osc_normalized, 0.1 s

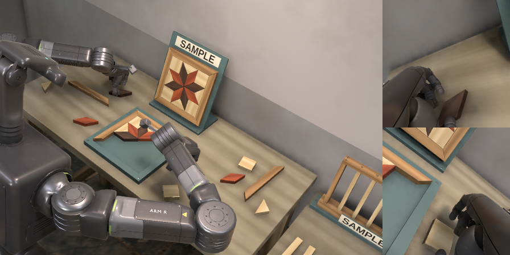R 495 -203 27, 0 4 -100, 100 -2 0, 34, tips 15 13 109, 15 80 110, 6 43 74, -10 40 66, -21 39 59. L 628 202 24, 1 -3 -100, -92 -38 0, 24, tips 16 -20 107, 16 -74 108, 6 -44 74, -10 -40 66, -22 -39 60. Base. Camera -311 -770 1074, 62 41 -67, 63 -77 10

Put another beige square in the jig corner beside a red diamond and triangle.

[0.002, 0.001, -0.018, 0.000, 0.000, 0.000, 0.30, 0.000, 0.000, 0.000, 0.000, 0.000, 0.000, 0.000, 0.000, 0.000, 0.000, 0.000, 0.000, 0.000, 0.000, 0.000, 0.000, 0.000, 0.000, 0.000, 0.000, 0.000, 0.50, 0.000, 0.000, 0.000, 0.000, 0.000, 0.000, 0.000, 0.000, 0.000, 0.000, 0.000, 0.000, 0.000, 0.000, 0.000, 0.000, 0.000, 0.000]
